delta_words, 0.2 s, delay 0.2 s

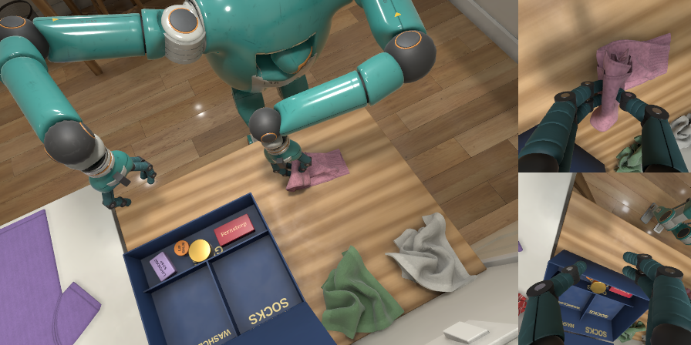R -349 663 244, 1 100 1, 57 -1 82, 52, tips 0 -35 145, 12 34 147, -12 34 147. L 18 798 337, 25 97 -3, 97 -25 -5, 9, tips 0 20 146, 12 -6 148, -12 -6 147. Base. Camera 852, -9 92 38, 100 9 0

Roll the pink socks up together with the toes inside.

R right 0t500500500i500500500m500500500 L right 11 up 12 away 3 tipaway 1 ccw 2 tipleft 13 close 9t500490497i500508497m500507497
